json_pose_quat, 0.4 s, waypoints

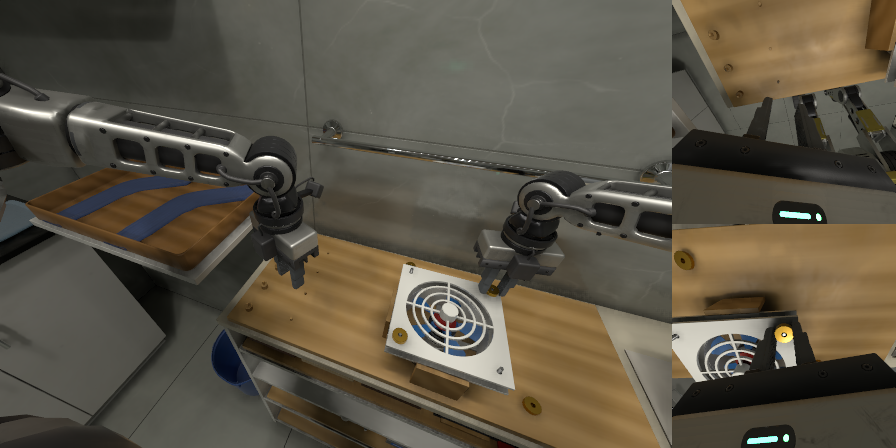R 511 -148 919, 0 0 -100, 17 -99 0, 23. L 370 208 969, 0 0 -100, -43 -90 0, 32. Base. Camera 120 29 1326, 73 27 -63, 35 -94 0
{"right": {"position": [0.511, -0.148, 0.919], "rotation": [0.001, -0.996, -0.085, 0.001], "gripper": 0.023}, "left": {"position": [0.370, 0.208, 0.969], "rotation": [0.000, 0.976, -0.220, 0.000], "gripper": 0.032}, "base": [0.000, 0.000, 0.000]}

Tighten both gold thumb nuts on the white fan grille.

{"right": {"position": [0.510, -0.147, 0.919], "rotation": [0.001, -0.969, 0.248, 0.000], "gripper": 0.019}, "left": {"position": [0.369, 0.208, 0.969]}}
